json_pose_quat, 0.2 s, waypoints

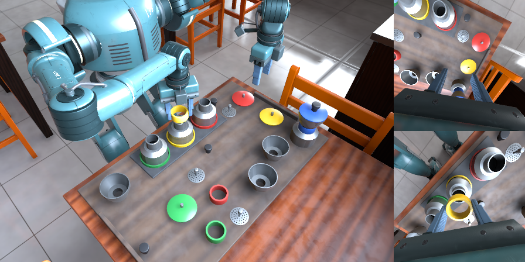R 302 -5 147, 1 0 -100, 50 87 0, 55. L 422 232 227, 0 0 -100, -14 99 0, 55. Base. Camera 785 -415 793, -46 46 -76, 71 70 0
{"right": {"position": [0.302, -0.005, 0.147], "rotation": [0.003, 0.256, 0.967, -0.001], "gripper": 0.055}, "left": {"position": [0.422, 0.232, 0.227], "rotation": [0.000, -0.073, 0.997, 0.002], "gripper": 0.055}, "base": [0.000, 0.000, 0.000]}

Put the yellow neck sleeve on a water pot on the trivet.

{"right": {"position": [0.294, 0.002, 0.140], "rotation": [0.002, 0.256, 0.967, 0.000], "gripper": 0.045}, "left": {"position": [0.422, 0.232, 0.226], "rotation": [0.000, -0.076, 0.997, 0.001]}}
